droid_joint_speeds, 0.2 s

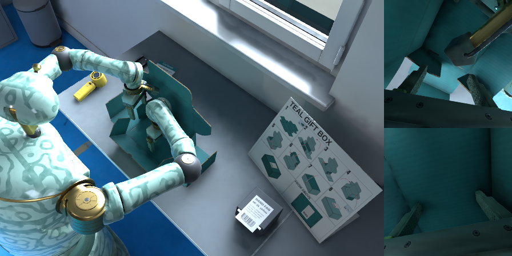R joints 95 18 -95 89 109 -98 12, 533 -52 15, 0 -1 -100, 100 1 0, 106. L joints 95 25 -80 97 121 -119 40, 532 86 103, -1 0 -100, -94 -33 1, 80. Torso joints 178. Base. Camera 58 -707 1261, 40 41 -82, 71 -70 0

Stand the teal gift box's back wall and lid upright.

[0.31, 0.12, 0.05, 0.27, 0.36, -0.21, 0.16, 0.04, -0.02, -0.03, -0.02, 0.02, -0.04, 0.02, 0.04, 0.28, 0.000, 0.000, 0.000, 0.00]
